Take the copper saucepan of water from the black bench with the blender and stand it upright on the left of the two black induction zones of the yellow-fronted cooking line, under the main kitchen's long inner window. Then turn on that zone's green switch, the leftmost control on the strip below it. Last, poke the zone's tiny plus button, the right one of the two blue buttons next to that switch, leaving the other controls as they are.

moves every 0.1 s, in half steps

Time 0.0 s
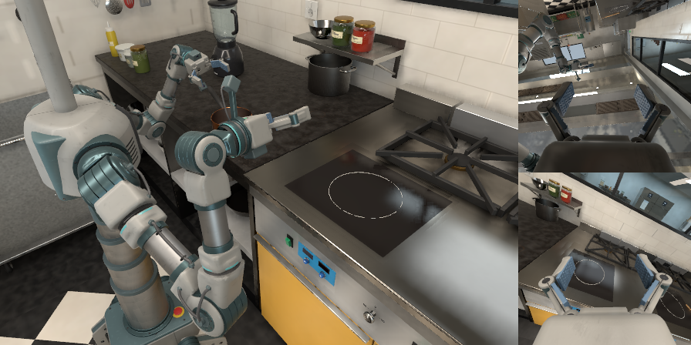C536 R509584413572508569565457437096e471656355 L459605529561506421578479558096e382669567

R496496502 L496498502
B500495497
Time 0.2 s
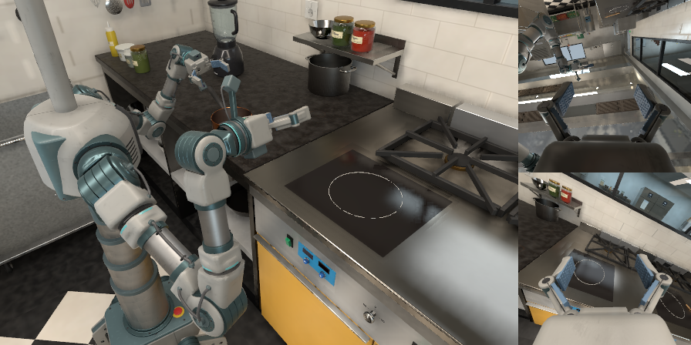C536 R509584413572508569565457437096e471656355 L459606529561506421578479558096e382669567

B500482490
B500467481
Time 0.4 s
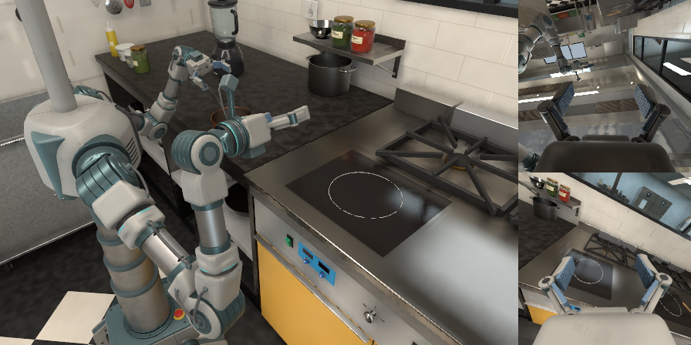C536 R509583410573508568564456437096e472656351 L461606527559505420579479557096e385669565

B500454474
B500447471
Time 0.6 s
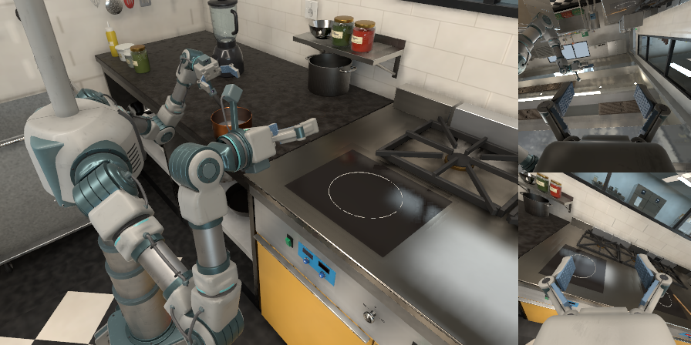C536 R513583394576508565561457434096e472657340 L470606513556506417582479553096e395668556

R508506474 B500447471
B500456475
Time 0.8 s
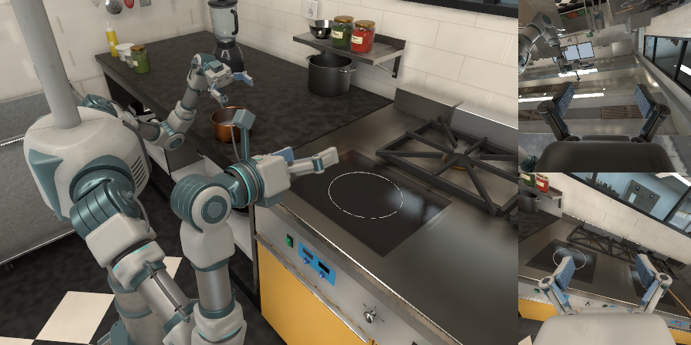C536 R518585374579508561559458430096e473657325 L480605494552507415584479549096e406668545

B500471482
B500489491
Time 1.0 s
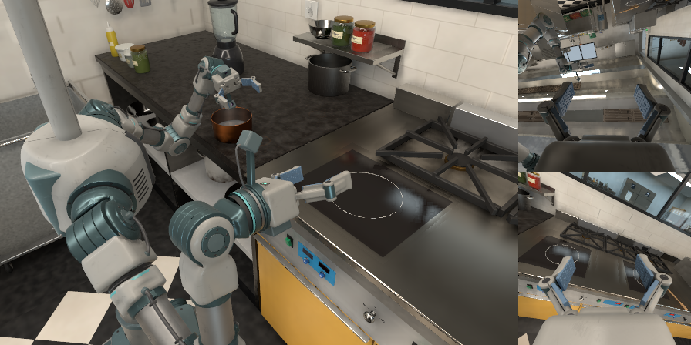C536 R520585363580508560557459429096e473656315 L485605484550508414585479547096e411669537

L484500533
hold
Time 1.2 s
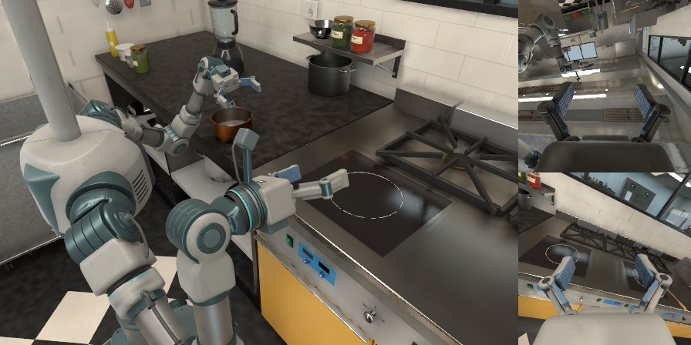C536 R518584367580508560557458429096e473655314 L483605488550507414585479548096e411669537

hold
hold
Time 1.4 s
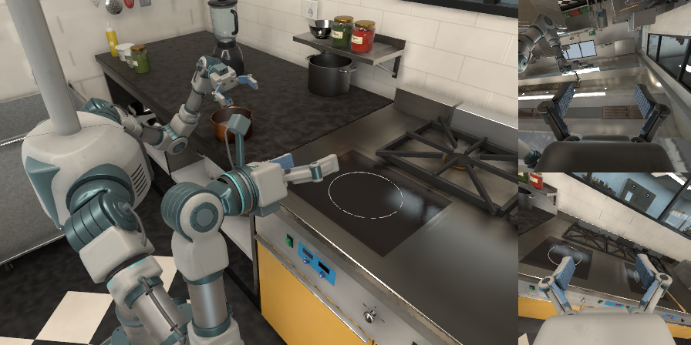C536 R516583372580508559557456430096e473654315 L481606493550505414585479548096e410669538

hold
hold
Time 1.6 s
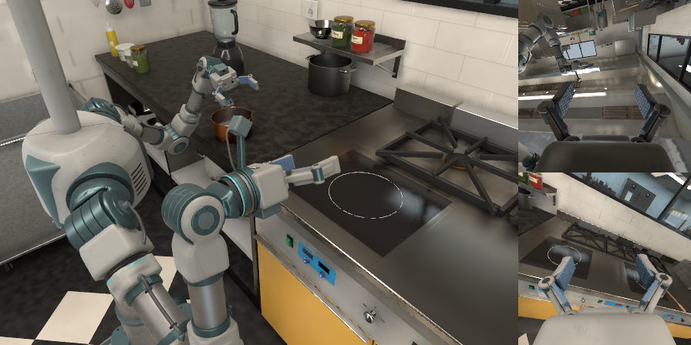C536 R517583370580508560557457430096e472656315 L482606491550506414585479548096e411669538

hold
hold
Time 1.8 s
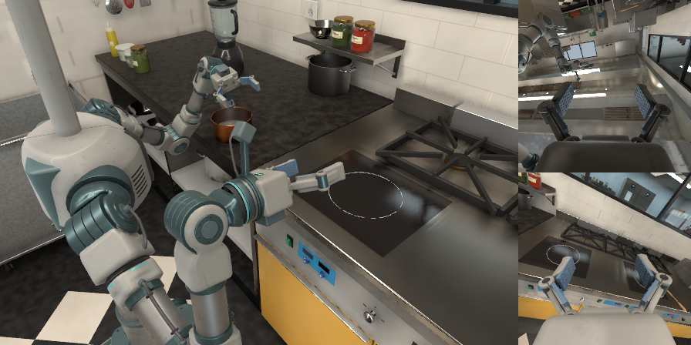C536 R518584367580508560557458429096e473656315 L483605489550507414585479548096e412669537

hold
L490502513499496498500 B500500500
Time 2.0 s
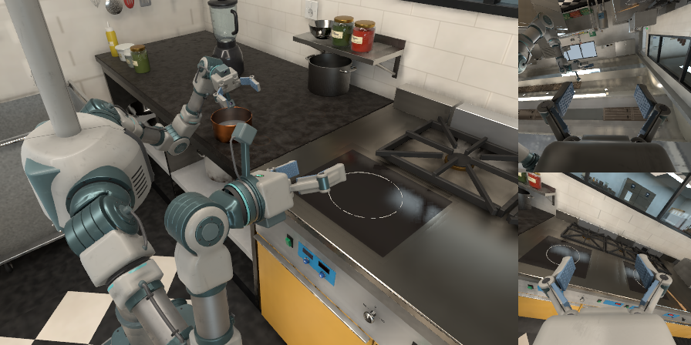C536 R518584367580508560557458429096e473656314 L483605489550506414585479548096e412669537

L485506524501490497500
R496496502 L474512540505482496500
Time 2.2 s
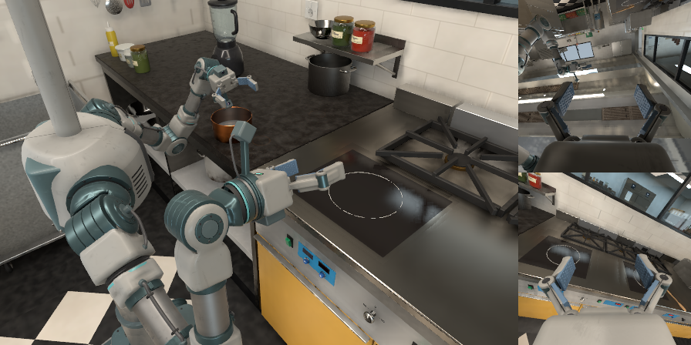C536 R518584368580508560557458430096e473656314 L481607492555506416582478552096e409670537

L466516557506476493500
L459522571507470490500
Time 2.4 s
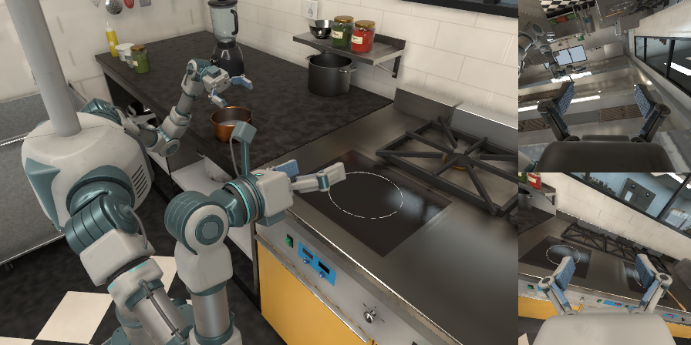C536 R518584368580508560557458429096e473656314 L477609499563507423576474560096e402672539

L456526579508468490496e419530499
L455530581510468489500e421530490
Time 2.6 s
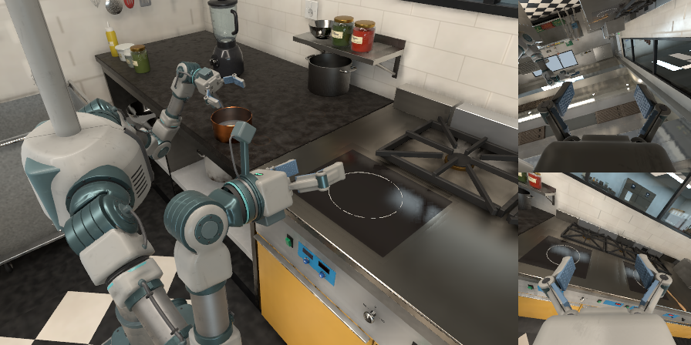C536 R518584368580508560557458430096e473656314 L472612507572506431567469568094e392675539

L454530584514468487495e425530483
L454530588517468488500e431528478
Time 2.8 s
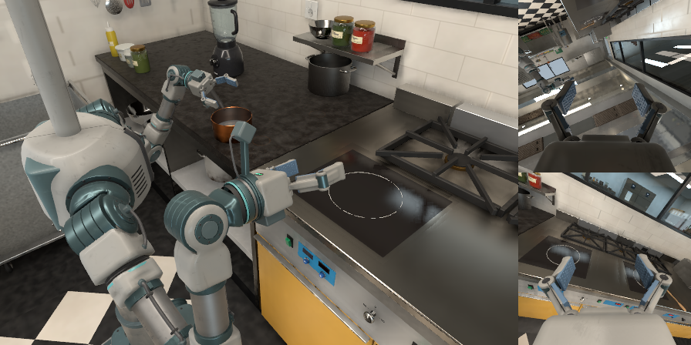C536 R518584368580508560557458430096e473656314 L467616517581506441556462573091e384678537

L453532591518472487500
L453534591521476488500
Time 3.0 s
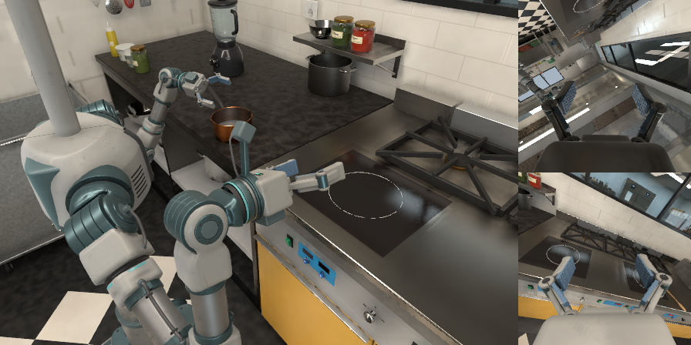C536 R518584368580508560557458430096e473656314 L462620527587506450547454576091e377681534

L454534593526478489496
L456536592528480490500
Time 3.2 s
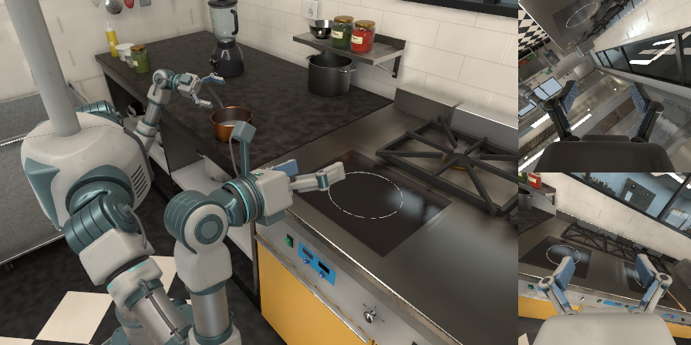C536 R518584368580508560557458430096e473656314 L457624537591507458539445574087e372683531

L458536591530484493500
L460536588534488498500
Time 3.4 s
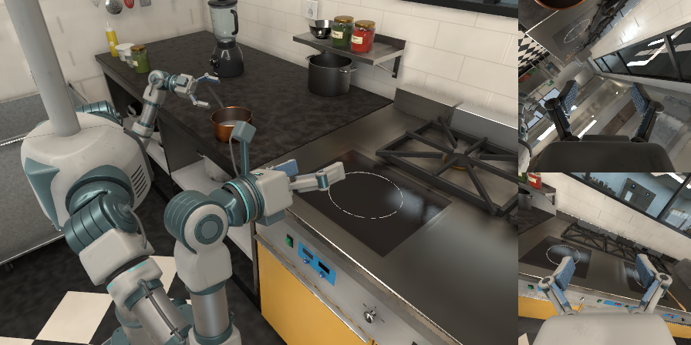C536 R518584368580508560557458430096e473656314 L453628546593510464534436569087e368684530

L463534584537492503496
L469532577536494508500
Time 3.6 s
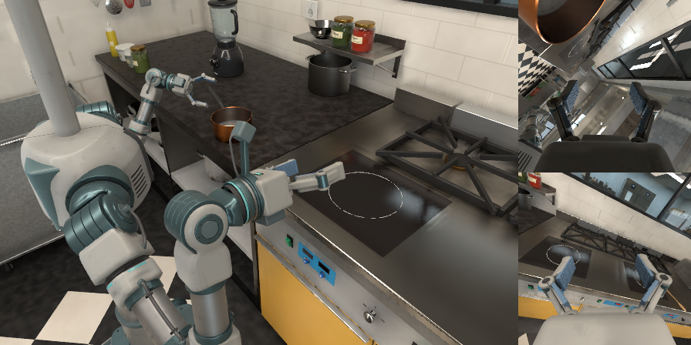C536 R518584368580508560557458430096e473656314 L449632555594516469533428561083e365683531

L474528569535496510500
L478526558533498516500
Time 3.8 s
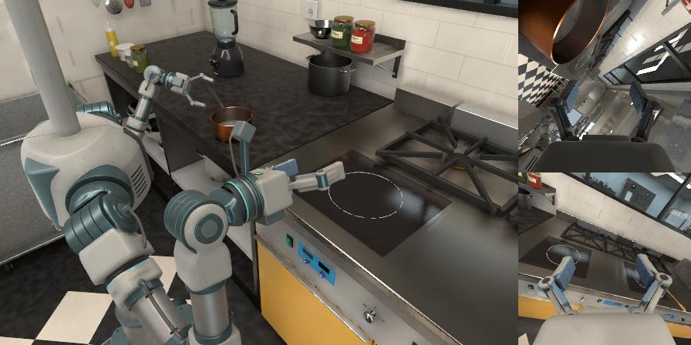C536 R518584368580508560557457430096e473656314 L446635562593524472536422551083e362680533

L482524552532500518500
L484520547531500521500e485466531
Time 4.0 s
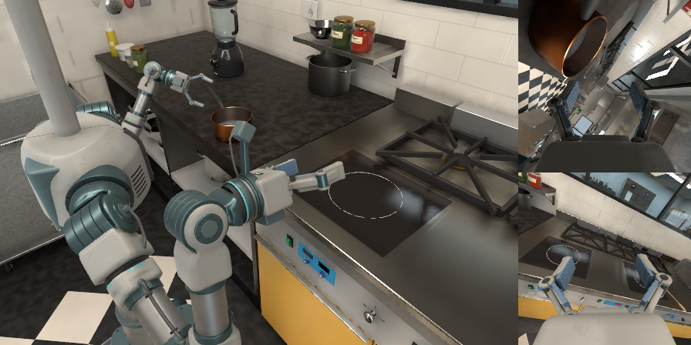C536 R518584368580508560557457430096e473656314 L444638568591534476542419542083e360676537

L486518541530498524496
L490516535529498524500
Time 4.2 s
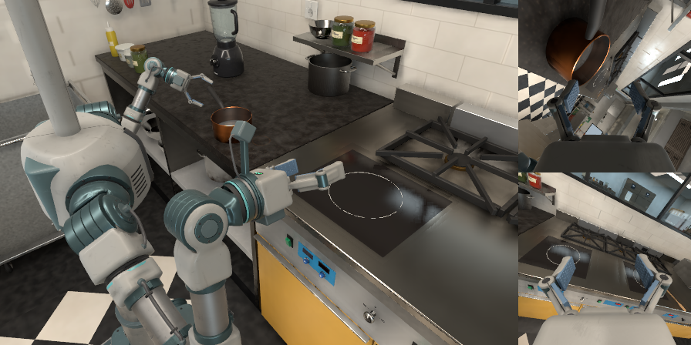C536 R518584368580508560557457430096e473656314 L443640572587545481549419533081e359673540

L491516533529498524495
L492514530527498525500
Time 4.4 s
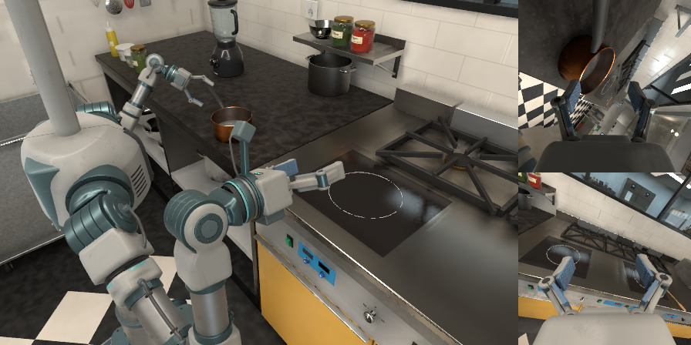C536 R518584368580508560557457430096e473656314 L442642576583555486556421525078e356668543

L494512527526496528500
L495512524524496529500
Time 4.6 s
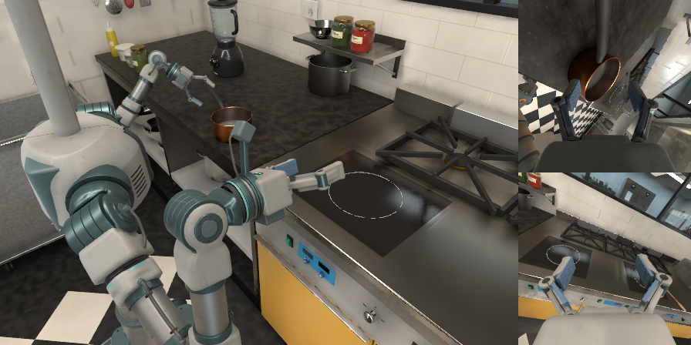C536 R518584368580508560557457430096e473656314 L442644579576565493565426519078e355664546

L495510522523496527500
L494506516519496522500
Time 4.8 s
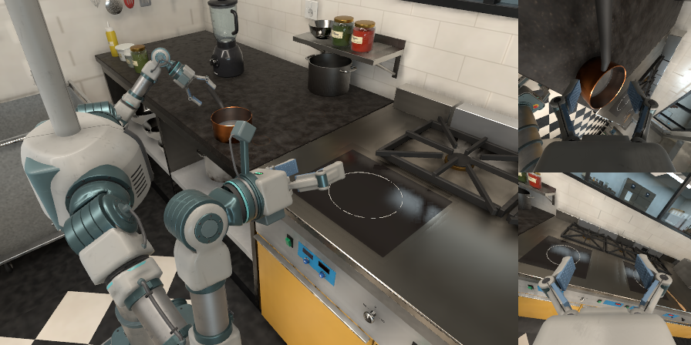C536 R518584368580508560557457430096e473656314 L441645581569572499572432514078e353659548

L495504509513498514500
L497500503505498506500
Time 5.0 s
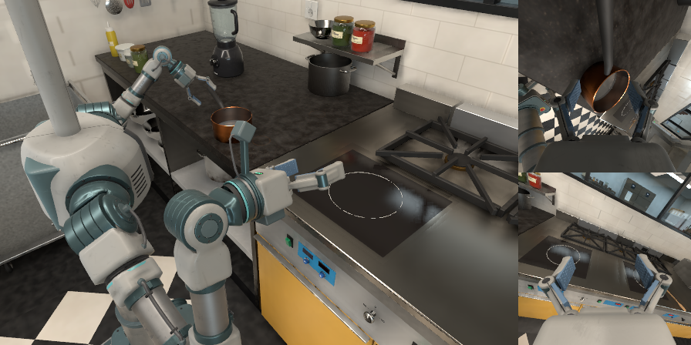C536 R518584368580508560557457430096e473656314 L441646582566575502574434512078e352656550

hold
L499496498500500500500
hold
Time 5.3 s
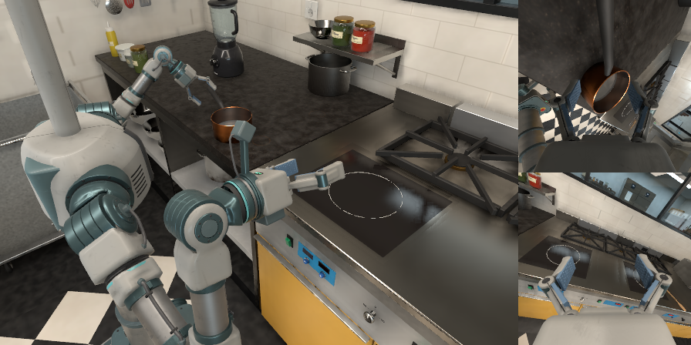C536 R518584368580508560557457430096e473656314 L441646582566575502575435512078e352655550

L499498498502500499493
L507506501
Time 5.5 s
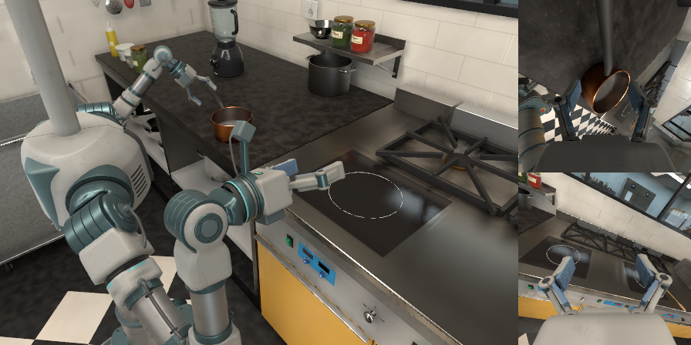C536 R518584368580508560557457430096e473656314 L441646582566575503575434512073e352656550

L519516503500502500481
L535530504
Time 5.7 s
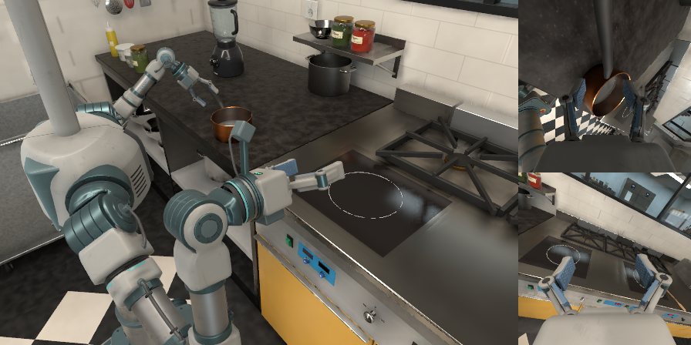C536 R518584368580508560557457430096e473656314 L444649583566575502575435511058e353655550

L544542505500500500487
L542544501e518510501
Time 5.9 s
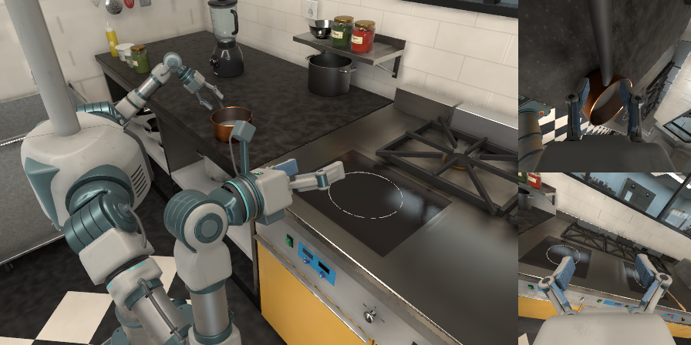C536 R518584368580508560557457430096e473656314 L449654584565576502575435512050e354655551

L536538497500500500494e519512498
L531530495
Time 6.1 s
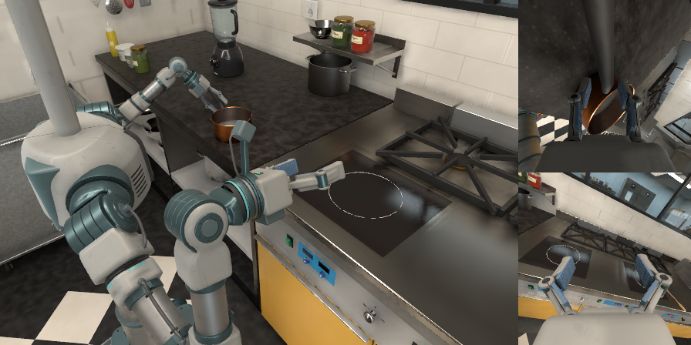C536 R518584368580508560557457430096e473656314 L454659583565576501575435512045e356657551

L525522493
L518518492
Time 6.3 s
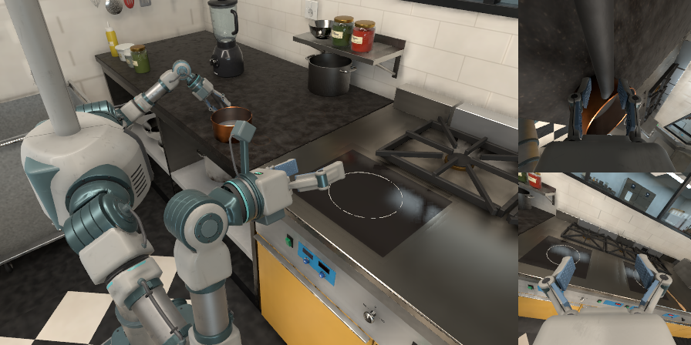C536 R518584368580508560557457430096e473656315 L456661583565576501575435512045e357657551

L514510492
L506504495
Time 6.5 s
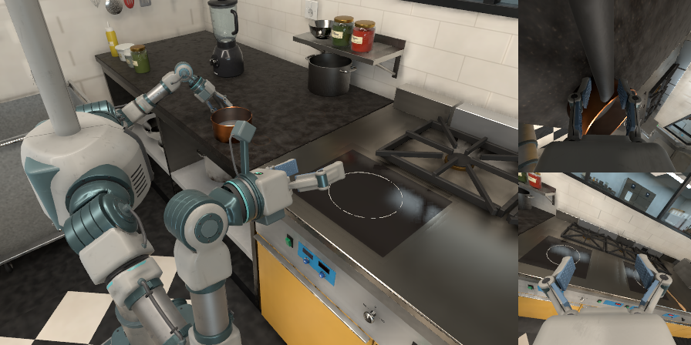C536 R518584368580508560557457430096e473656315 L458663582565576502575435512045e358658551

L501498497502500499497
hold
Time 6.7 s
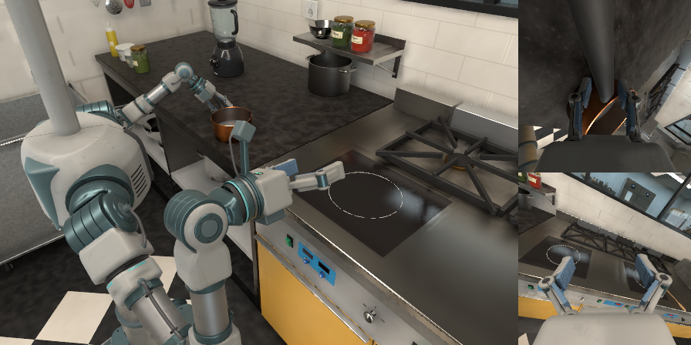C536 R518584368580508560557457430096e473656315 L458663582565576502575435511043e358658551

L497496497499500498460
L497498497499500498460
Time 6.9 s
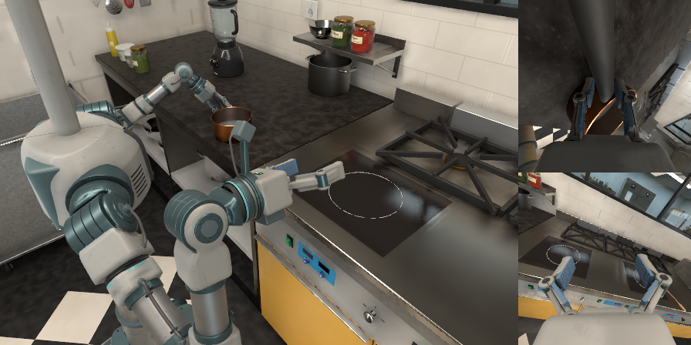C536 R518584368580508560557457430096e473656315 L458663582566575502575434512027e358658550

L499498498500500500466
hold
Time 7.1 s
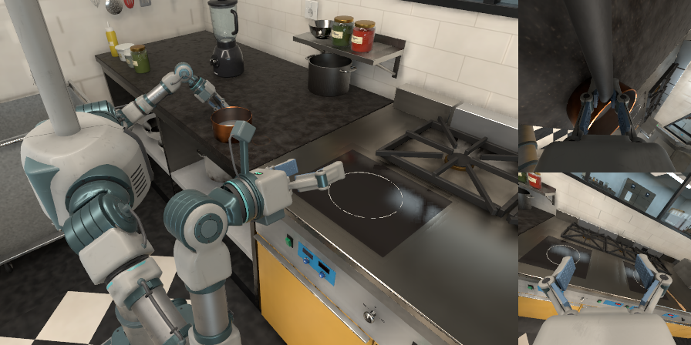C536 R518584368580508560557457430096e473656315 L458663582566575502575435511017e358658550

L499496498
L499492498
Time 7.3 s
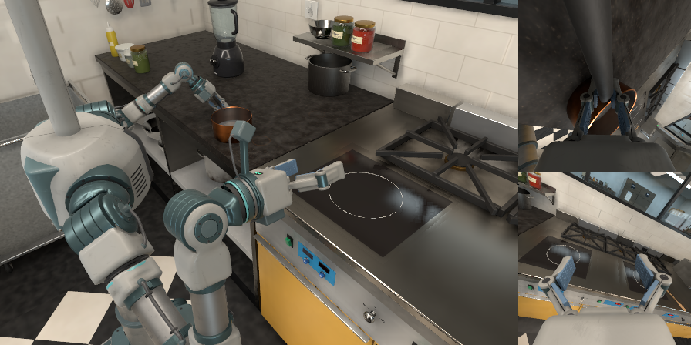C536 R518584368580508560557457430096e473656315 L458663582565576502575435511017e358658551

L497482499
L497464499
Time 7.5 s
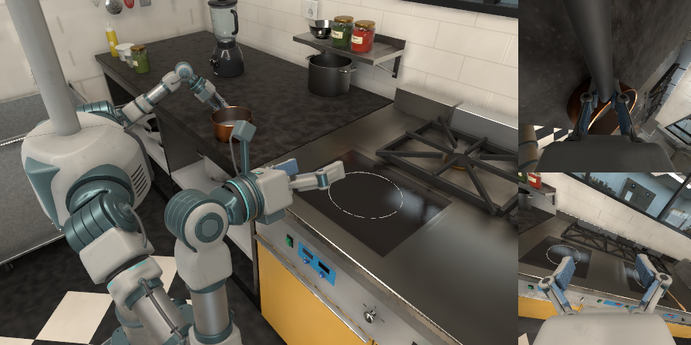C536 R518584368580508560557457430096e473656315 L458662582565576502576435511017e358657551

L497446499
L497438497
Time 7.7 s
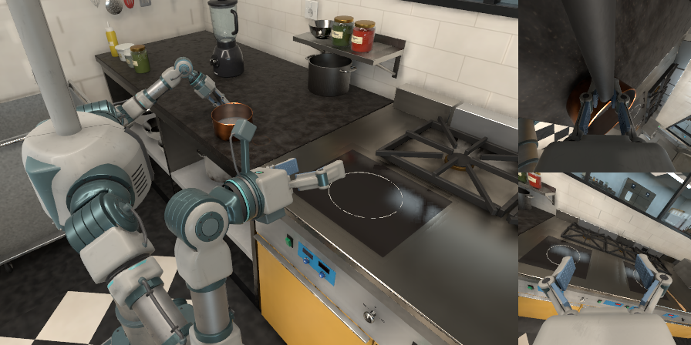C536 R518584368580508560557457430096e473656315 L458657583564576503576436510018e358654552

L495436494494500496500
L495448494
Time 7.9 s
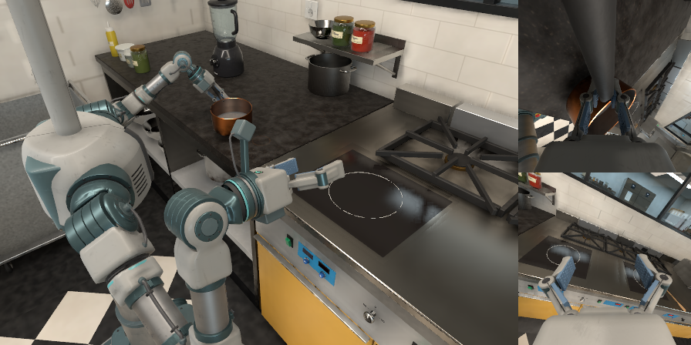C536 R518584368580508560557457430096e473656315 L458651583565576502576435511018e359651554

L496464495
hold
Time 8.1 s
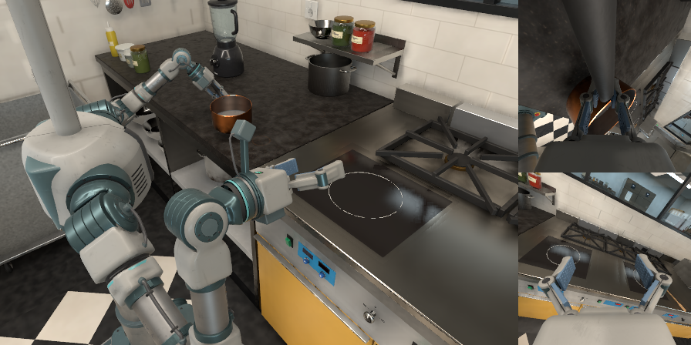C536 R518584368580508560557457430096e473656315 L458649583565576503575435511018e359650555

L498486496
hold
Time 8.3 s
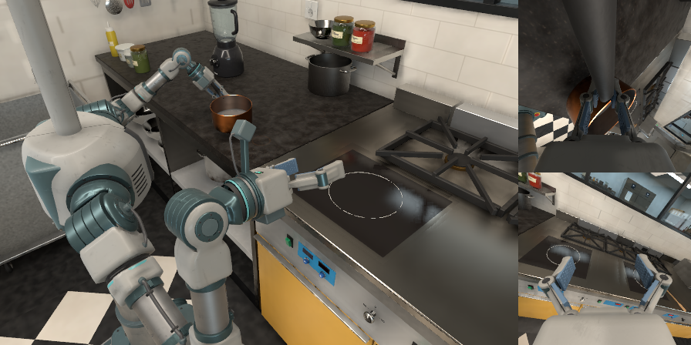C536 R518584368580508560557457430096e473656315 L458649583565576503575435511018e359649555

L496488495
L495488494494500496500
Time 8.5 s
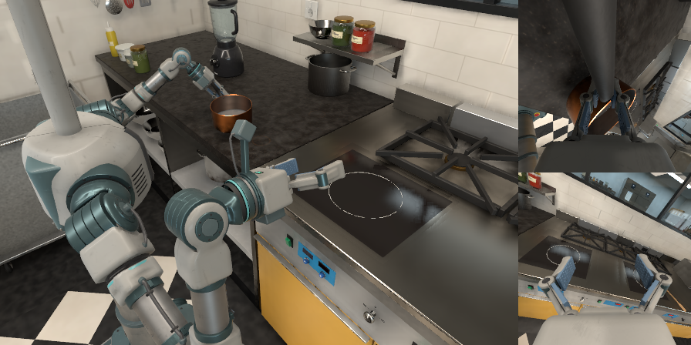C536 R518584368580508560557457430096e473656315 L458649583565576502575435511018e359649555

R498504496499500503500 L500488489
R500512500498498505495 L508490483
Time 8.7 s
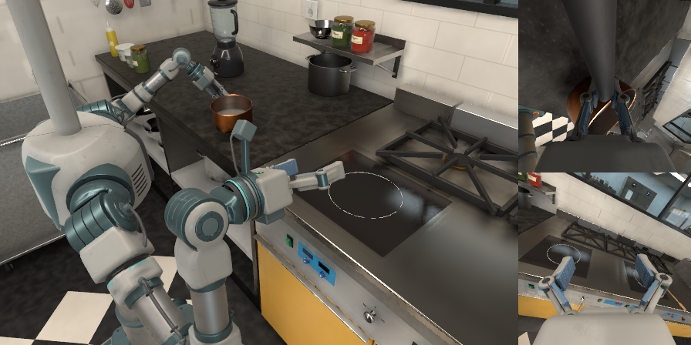C536 R518585369580510560557458430096e472656314 L458649582565576502575435511018e359649555

R502526505495496509500 L518488472495500498500e517500503
R506540508493494514488 L528488459e523496507
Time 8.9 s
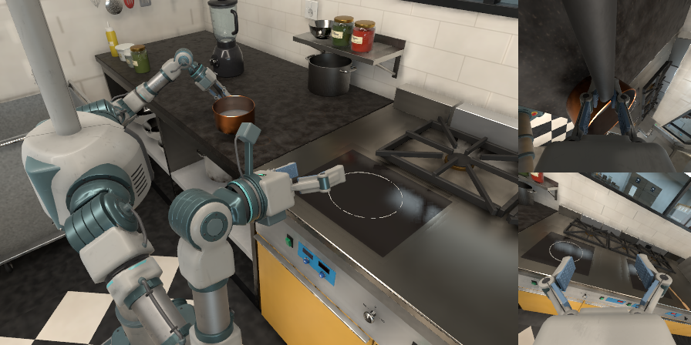C536 R518588370578514561560458432096e472657314 L461649579565576502575435512018e361649555

R508554512489492520500 L540486447493502499500e530492508
R507564516488490523480 L548486437e542492510
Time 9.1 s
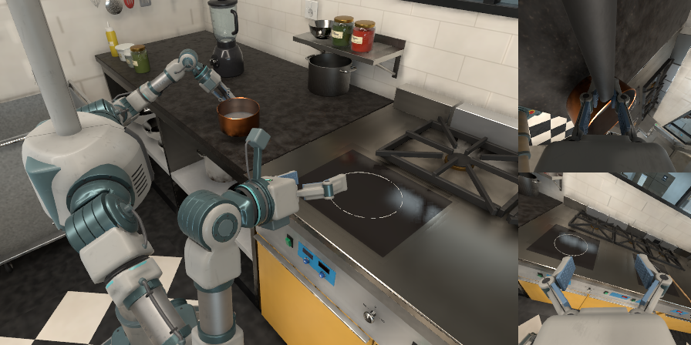C536 R520594372575523562566460436095e471658314 L467649574564577501576436512018e363648557

R505568522486490524500 L556482429493502499500e553498507
R504572524486490524476 L560486425e567508503
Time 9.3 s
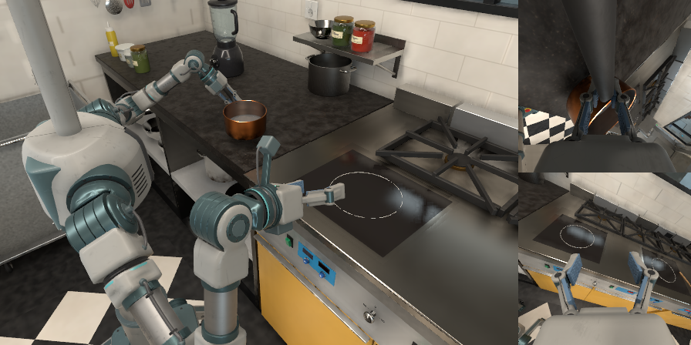C536 R520602375570533564571463440073e470659314 L473648566564577501576437512018e369647558

R502572528488492523500 L563484426492502497500e577516496
R496576530489492525490 L563488426e583522489
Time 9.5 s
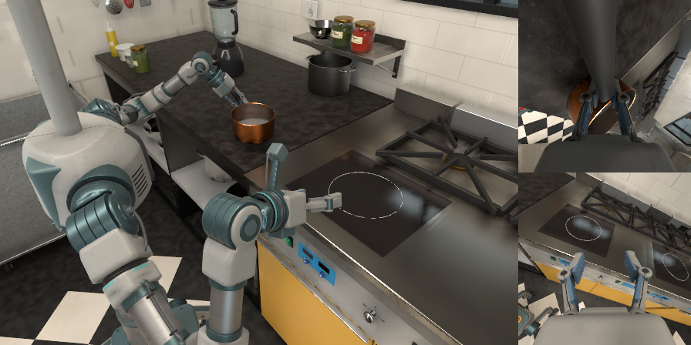C536 R521611379565541564576467444064e469660314 L481648559563577500577437512018e377649558

R492574532488490523500 L565486425492502497500e587520485
R491574533490490522490 L565486425e588516480
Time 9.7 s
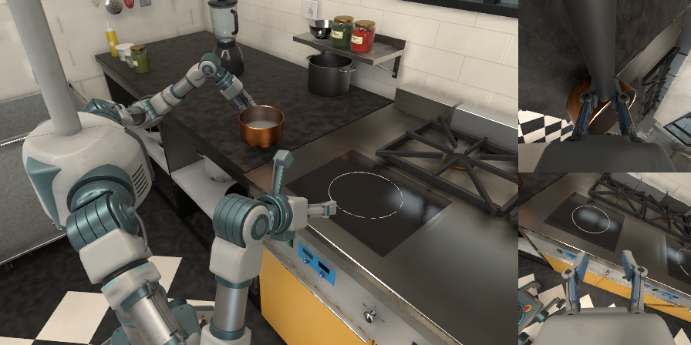C536 R520619383559550564581472448055e468661314 L488648551563578500577438513018e386651556

R489574534493492519500 L565486425492504497500e588514476
R487574534495492518490 L565488425e585512470
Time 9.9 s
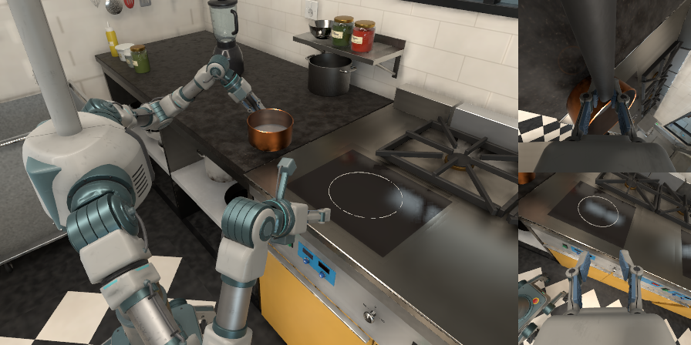C536 R519628387553555564584476451047e466663315 L496648544563578499577438512018e395652554

R485572535494492516500 L564490427
R486570537496494515491 L565488429494502496500
